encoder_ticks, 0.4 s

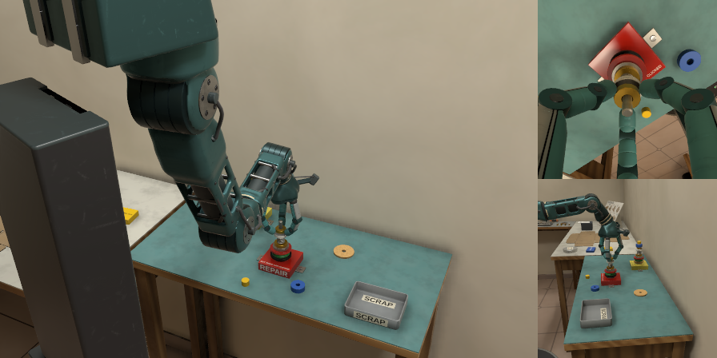R joints -26 18 81 8 -60 167, 495 222 121, 0 0 -100, -79 -61 0, 28, tips 0 -22 153, 20 11 153, -19 11 153. Torso joints 825. Base. Camera -330 -638 949, 59 64 -50, 73 -68 -2
1747,2251,2975,2141,1361,3952,28,0,-22,153,20,11,153,-19,11,153,825,0,0,2048

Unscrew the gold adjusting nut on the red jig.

1774,2262,2956,2270,1324,3743,9,0,-12,149,9,5,148,-8,4,148,825,0,0,2048
